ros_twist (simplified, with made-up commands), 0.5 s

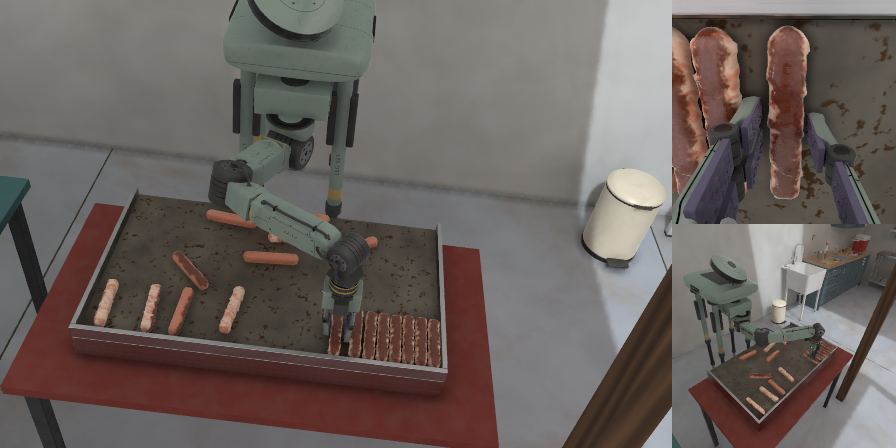R 771 186 25, 0 0 -100, 0 -100 0, 35. Base. Camera 1789 153 1284, -74 0 -68, -8 99 9

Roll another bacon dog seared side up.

twist: {linear: {x: 0.000, y: -0.002, z: 0.000}, angular: {x: 0.00, y: 0.00, z: 0.00}}
gripper: {position: 0.040}
cmd_vel: {linear: {x: 0.000, y: 0.000}, angular: {z: 0.000}}
